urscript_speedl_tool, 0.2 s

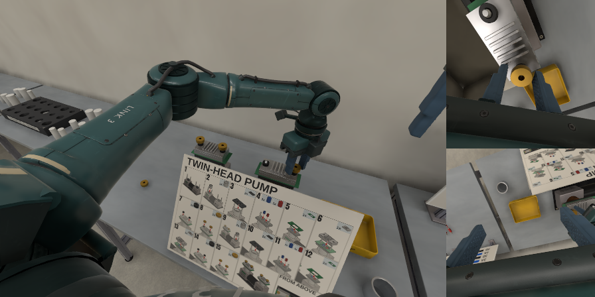R 294 130 170, 0 100 0, -88 0 48, 110. L 206 392 384, 0 100 0, 91 0 42, 37. Base. Head 29 40. Camera 607, 0 64 77, 100 0 0

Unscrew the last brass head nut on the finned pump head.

speedl(in_tool([0.000, 0.000, 0.000, 0.00, 0.00, 0.00]), a=5) # right
rq_move(0) # right
speedl(in_tool([-0.001, 0.002, 0.000, 0.00, 0.00, 2.05]), a=5) # left
rq_move(169) # left
set_base([0.000, 0.000, 0.00])
set_head([0.00, 0.00])
